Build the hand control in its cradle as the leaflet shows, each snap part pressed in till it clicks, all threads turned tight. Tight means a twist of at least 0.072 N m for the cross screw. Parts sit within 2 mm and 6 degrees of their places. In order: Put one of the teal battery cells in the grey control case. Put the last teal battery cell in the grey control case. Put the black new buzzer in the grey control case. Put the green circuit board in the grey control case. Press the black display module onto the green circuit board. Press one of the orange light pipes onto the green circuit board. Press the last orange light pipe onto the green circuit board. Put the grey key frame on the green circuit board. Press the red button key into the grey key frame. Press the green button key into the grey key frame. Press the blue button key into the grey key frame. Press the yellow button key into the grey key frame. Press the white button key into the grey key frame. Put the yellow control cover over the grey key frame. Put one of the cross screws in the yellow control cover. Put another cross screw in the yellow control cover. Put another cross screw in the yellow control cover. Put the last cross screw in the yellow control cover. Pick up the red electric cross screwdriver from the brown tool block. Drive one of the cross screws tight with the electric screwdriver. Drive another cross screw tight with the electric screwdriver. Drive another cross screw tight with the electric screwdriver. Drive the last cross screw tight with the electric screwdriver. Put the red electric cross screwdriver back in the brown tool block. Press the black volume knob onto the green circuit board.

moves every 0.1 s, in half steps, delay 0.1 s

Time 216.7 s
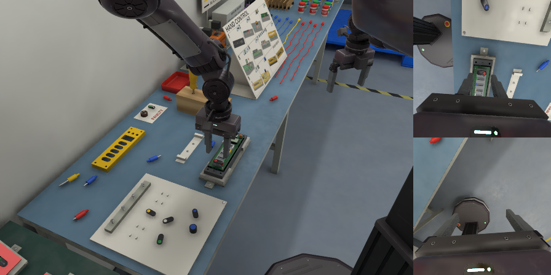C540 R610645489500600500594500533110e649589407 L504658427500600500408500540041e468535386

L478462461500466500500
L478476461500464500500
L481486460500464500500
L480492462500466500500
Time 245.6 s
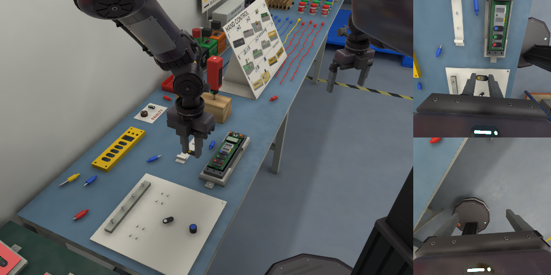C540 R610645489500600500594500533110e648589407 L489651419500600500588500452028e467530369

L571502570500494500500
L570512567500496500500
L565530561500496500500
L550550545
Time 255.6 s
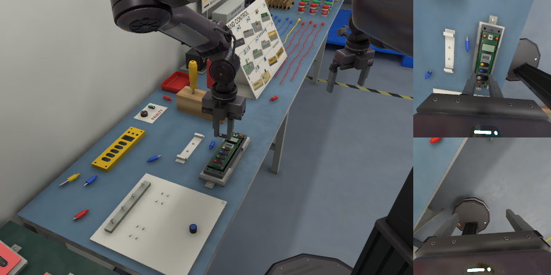C540 R610645489500600500594500533110e649589407 L510656442500600500593500463028e472543390

L522554530500512500500
L509544513500506500500
R501498498 L503526499
L502510496502500501500
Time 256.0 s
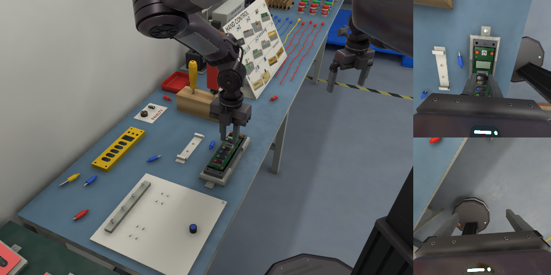C540 R610645489500600500594500533110e649590407 L514666448500600499590500456028e478550400

hold
hold
hold
L501504498
L501510498
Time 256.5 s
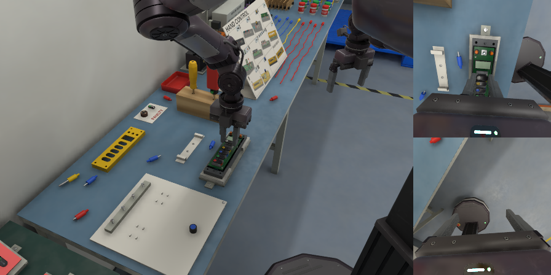C540 R610645489500600500594500533110e649590407 L514667447499600500590500456028e478551400

L502510496
L501508498
hold
L503502499
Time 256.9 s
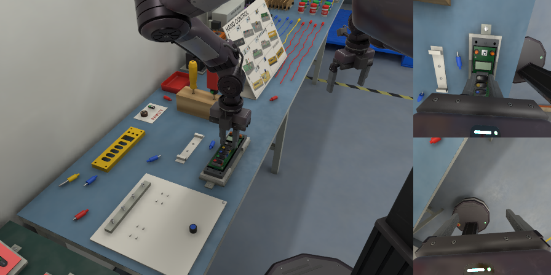C540 R610645489500600500594500533110e649590407 L514669447500600500590500456028e479552400

hold
hold
L503508499
L503516499
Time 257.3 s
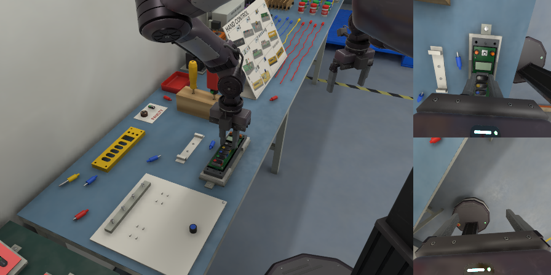C540 R610645489500600500594500533110e649590407 L514669447499600500590500456028e479552401

L503524499
L501530498
hold
L502528496
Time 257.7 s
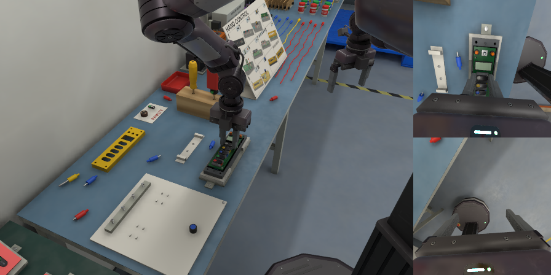C540 R610645488500600500594500533110e648589407 L514669447499600500590501456028e480552401

L502516496
L502504496
L502502496
hold
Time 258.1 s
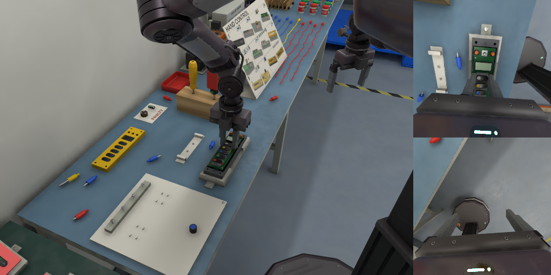C540 R610645489500600500594500533110e648590407 L514669447499600500590500456028e479552401

hold
hold
L503510499
L503518499
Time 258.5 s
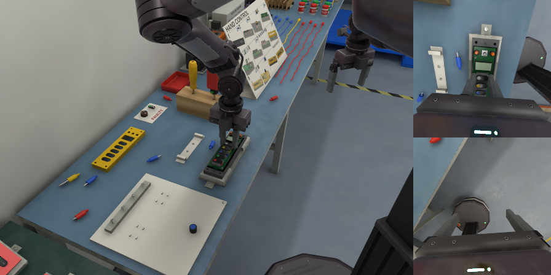C540 R610645489500600500594500533110e648590407 L514669447499600500590501456028e479552400

L503528497
L502536496
L502538496
L502534496
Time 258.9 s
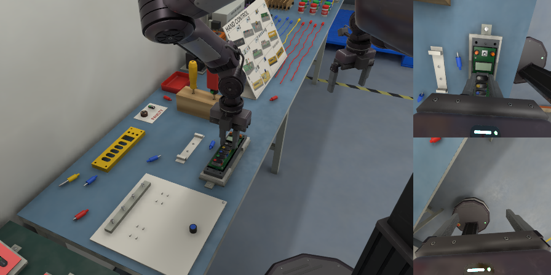C540 R610644488500600500594500533110e648589407 L514670447499600500590501456028e480553401

L502520496
L502504496
L502502496
hold
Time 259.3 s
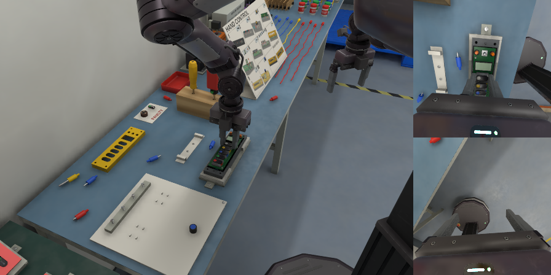C540 R610645489500600500594500533110e648590407 L514670447499600500590500456028e479553400

hold
hold
L503502497500500500513
hold
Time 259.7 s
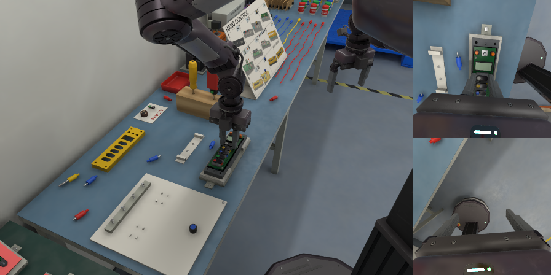C540 R610645489500600500594500533110e648590407 L514670447499600500590501456028e479553400

hold
hold
hold
hold
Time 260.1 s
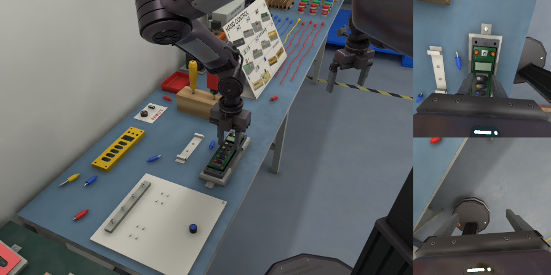C540 R610645489500600500594500533110e649590407 L514670447499600500590500456041e479553400

L501496498
L501482498
L500464500
L496440500e480466495
L488422501
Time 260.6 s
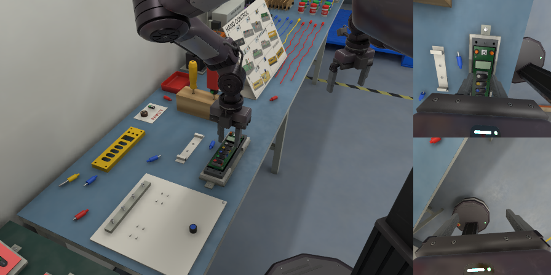C540 R610645489500600500594500533110e649590407 L514666447500600500590500456041e478551399

L469416501
L448422503
L427438506
L413456506
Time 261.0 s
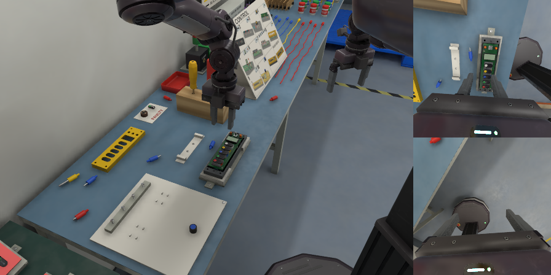C540 R610645489500600500594500533110e649589407 L507649448499600500590501456041e472541394

L404468507
L404474509
L404476509
L404476509
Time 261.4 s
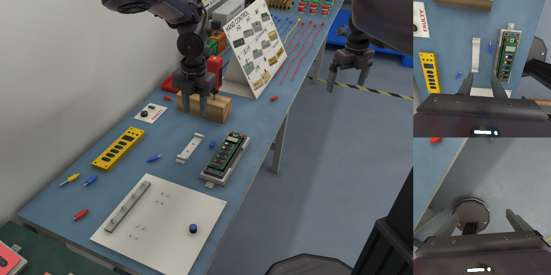C540 R609645489500600500594500533110e649589407 L486641450500600500590500456041e468534388

L404474509500498500500e496480505
L404474507
L402474508
L404476507
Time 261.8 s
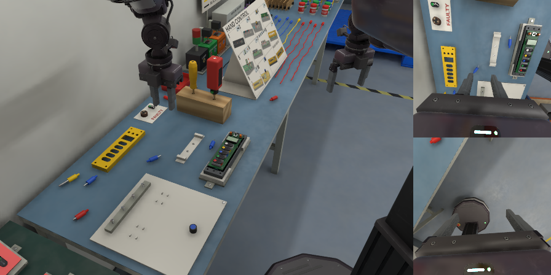C540 R610645489500600500594500533110e649589407 L461635452500600500590500457041e467530388

L405476509
L405476509
L411476507
L419478504
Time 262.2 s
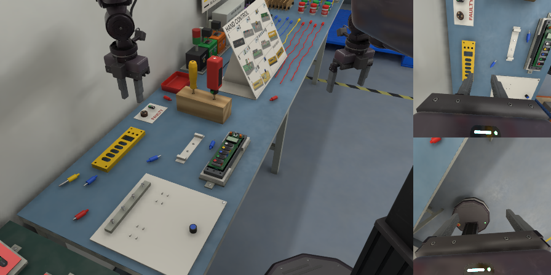C540 R609645489500600500594500533110e649589407 L439630455500600500590500457041e468529395

L438482505
L463488503
L485492500
L497496497
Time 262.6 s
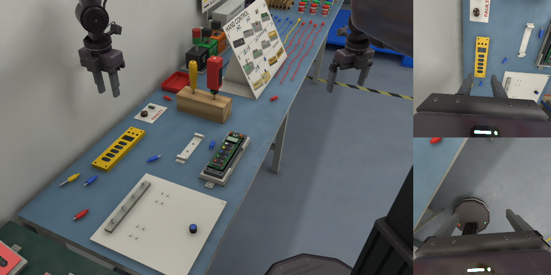C540 R609645489500600500594500533110e649589407 L428628456500600500590500457041e471530402

hold
hold
hold
hold
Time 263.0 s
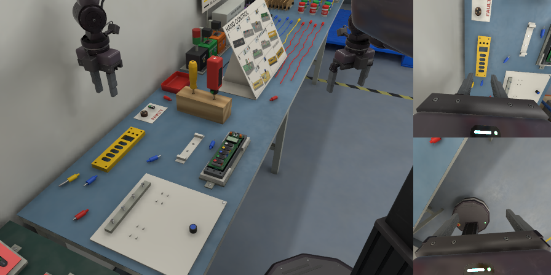C540 R610645489500600500594500533110e649589407 L427628456500600500590500457041e471530403

L505498498
L508498497
hold
hold
hold
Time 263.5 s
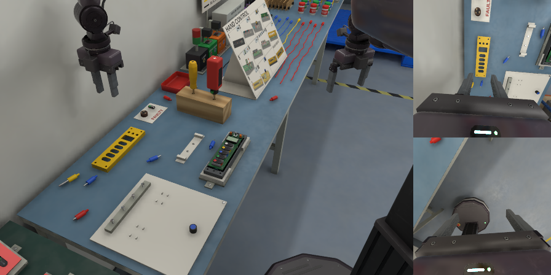C540 R610645489500600500594500533110e649589407 L427628456500600500590500457041e471530402

R503502499 L503500497
R503512499e497514505 L503510497e503512508
R503526499e497528505 L503524497e503526508
R503538499e498538504 L505534498e503538508
